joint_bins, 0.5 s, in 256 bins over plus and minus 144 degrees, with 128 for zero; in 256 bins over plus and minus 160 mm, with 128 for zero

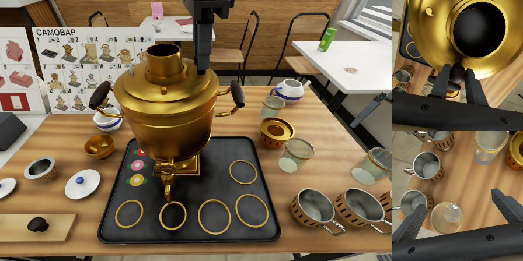R joints 74 75 -69 76 -68 108 -114, 380 -433 142, -24 44 -87, 87 49 1, 110. L joints 143 -1 -130 75 -28 80 150, 433 -10 307, 0 0 -100, 98 19 0, 26. Torso joints 346. Base. Head 0 46. Camera 120 0 440, 69 0 -72, 0 -100 0

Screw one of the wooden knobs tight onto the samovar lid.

128 128 128 128 128 128 128 255 125 130 133 128 122 130 107 43 128 128 128 128 128 128
